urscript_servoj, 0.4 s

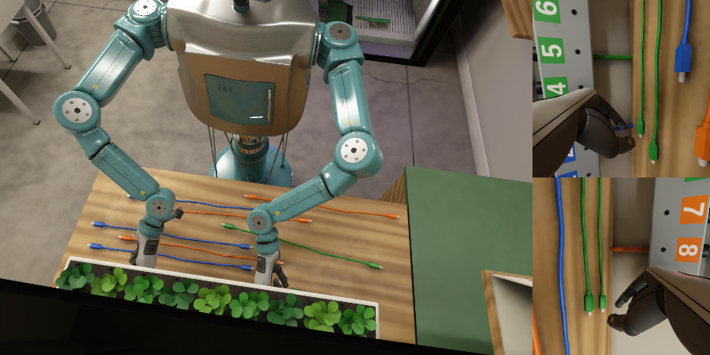R joints 92 24 -120 85 26 -68 58, 626 -225 62, 25 -65 -72, 93 35 1, 6, tips 15 31 124, 15 62 125, 6 44 74. L joints 93 19 -122 82 28 -68 59, 629 196 62, 26 64 -72, -93 36 -2, 6, tips 15 -31 124, 16 -62 125, 6 -44 74. Torso joints 304. Base. Camera 742 136 975, -44 -3 -90, -14 99 3
servoj([1.6076, 0.4172, -2.0998, 1.4760, 0.4455, -1.1863, 1.0091]) # right
rq_move(238) # right
set_thumb([0.015, 0.031, 0.124]) # right
set_index([0.015, 0.062, 0.125]) # right
set_middle([0.006, 0.044, 0.074]) # right
servoj([1.6220, 0.3294, -2.1282, 1.4315, 0.4888, -1.1922, 1.0373]) # left
rq_move(239) # left
set_thumb([0.015, -0.031, 0.124]) # left
set_index([0.016, -0.062, 0.125]) # left
set_middle([0.006, -0.044, 0.074]) # left
set_torso([0.304])
set_base([0.000, 0.000, 0.0000])

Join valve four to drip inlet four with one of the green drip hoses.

servoj([1.5924, 0.3999, -2.0969, 1.4293, 0.4411, -1.1660, 1.0059]) # right
set_index([0.016, 0.063, 0.125]) # right
servoj([1.6058, 0.3098, -2.1288, 1.3822, 0.4845, -1.1742, 1.0318]) # left
set_base([0.000, 0.000, 0.0001])
